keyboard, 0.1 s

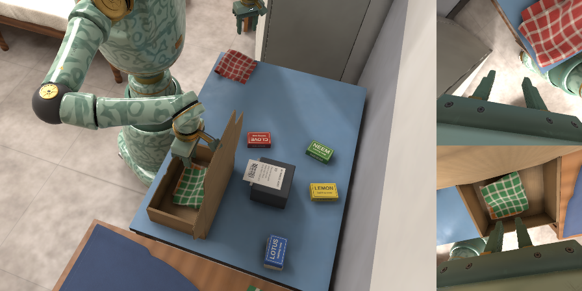R -76 878 558, -1 100 0, -35 -1 -94, 24. L 113 973 1223, -1 100 0, -94 -1 -35, 52. Base. Camera 1063, 0 83 56, 100 0 0

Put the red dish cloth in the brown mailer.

L> a2 f1 s6 q4
